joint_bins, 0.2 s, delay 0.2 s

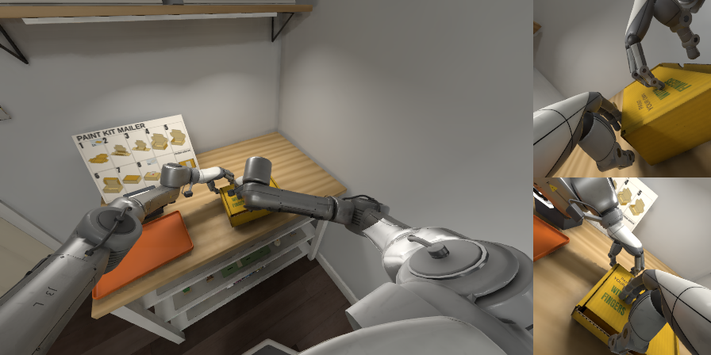R joints 33 39 -44 119 26 -90 58, 596 -169 890, -9 0 -100, 99 6 -9, 65, tips 12 10 134, 25 92 135, 6 91 135, -11 92 132. L joints 74 5 -123 21 25 50 71, 745 -131 847, 3 -36 -93, -11 92 -36, 44, tips 14 -21 134, 24 -81 135, 7 -80 135, -12 -81 131. Torso joints 753. Base. Camera 131 -37 1457, 66 -32 -68, -43 -90 0

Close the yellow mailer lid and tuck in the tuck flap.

131 129 131 132 133 122 129 111 129 133 128 128 122 128 128 122 128 128 123 128 142 126 69 139 197 132 117 78 128 127 128 128 130 128 128 130 128 128 130 128 127 128 128 128
